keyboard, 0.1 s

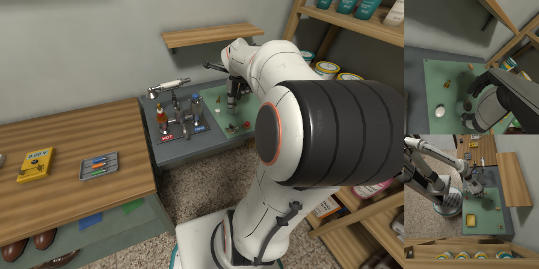R 151 478 639, 1 100 0, 45 0 89, 57, tips 21 27 176, 34 106 178, 9 105 178, -14 57 94, -30 56 84. Base. Head -17 49. Camera 1416, 0 75 66, 100 0 0

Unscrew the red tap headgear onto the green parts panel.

> a1 r3 s2 x1 thumb 0 1 0 index 0 -2 0 middle 0 -2 0
